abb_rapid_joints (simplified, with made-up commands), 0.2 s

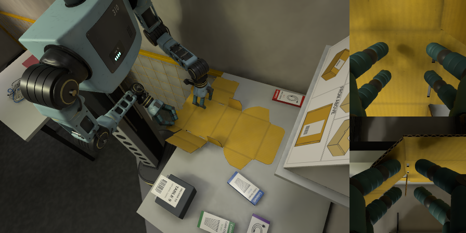R joints -13 8 -84 83 -62 -90 20, 180 -5 43, 75 -21 -63, 27 96 0, 15, tips 18 -15 131, 19 16 130, -19 15 130, -19 -15 131. L joints -8 19 -34 106 11 -88 -69, 302 134 36, 0 0 -100, 27 96 0, 40, tips 19 27 131, 19 -29 131, -19 -28 131, -19 28 131. Torso joints 870. Base. Camera 515 -429 854, -34 46 -82, 93 29 -22
T_ROB_R: MoveAbsJ [-13.3,7.8,-84.4,83.2,-62.2,-90.3,20.1], v10, fine, tool0;
T_ROB_R: g_MoveTo 14.5;
T_ROB_R: Set_thumb [18.4,-15.0,130.9];
T_ROB_R: Set_index [18.6,15.7,130.4];
T_ROB_R: Set_middle [-18.6,15.2,130.5];
T_ROB_R: Set_ring [-18.6,-15.3,130.5];
T_ROB_L: MoveAbsJ [-8.1,19.1,-34.2,106.0,10.8,-88.3,-68.6], v10, fine, tool0;
T_ROB_L: g_MoveTo 39.9;
T_ROB_L: Set_thumb [18.5,27.5,131.2];
T_ROB_L: Set_index [18.6,-28.6,131.2];
T_ROB_L: Set_middle [-18.6,-28.1,131.1];
T_ROB_L: Set_ring [-18.6,28.3,130.9];
Set_torso [869.9];
Set_base [0.0,0.0,0.0];

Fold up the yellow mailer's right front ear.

T_ROB_R: MoveAbsJ [-13.2,7.7,-84.3,83.1,-62.1,-90.2,20.1], v10, fine, tool0;
T_ROB_R: g_MoveTo 8.2;
T_ROB_R: Set_thumb [18.4,-11.0,131.9];
T_ROB_R: Set_index [18.6,12.7,131.4];
T_ROB_R: Set_middle [-18.6,11.2,131.5];
T_ROB_R: Set_ring [-18.6,-11.3,131.5];
T_ROB_L: MoveAbsJ [-8.4,20.0,-33.3,110.6,12.1,-92.0,-68.4], v100, fine, tool0;
T_ROB_L: g_MoveTo 31.0;
T_ROB_L: Set_thumb [18.5,22.5,131.2];
T_ROB_L: Set_index [18.6,-23.6,131.2];
T_ROB_L: Set_middle [-18.6,-23.1,131.1];
T_ROB_L: Set_ring [-18.6,23.3,131.0];
Set_base [-0.1,0.0,0.0];
